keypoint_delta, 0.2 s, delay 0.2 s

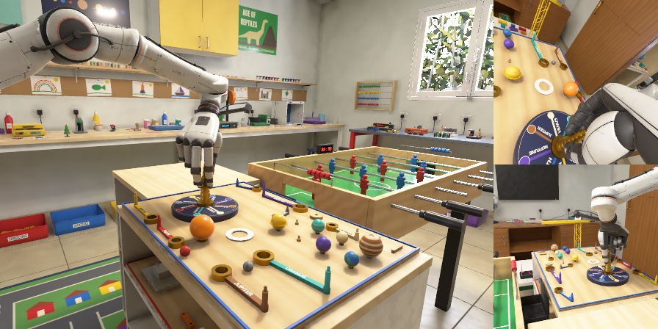R -108 223 811, -2 100 -1, -16 -2 -99, 12, tips 21 49 176, 34 78 176, 8 85 177, -14 61 79, -31 59 72. Base. Camera 1101, 1 21 98, 100 -2 0

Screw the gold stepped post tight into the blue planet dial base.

R494505500476500520535502488t500490500i501517500m500510500r501498506l500498505 B500500500
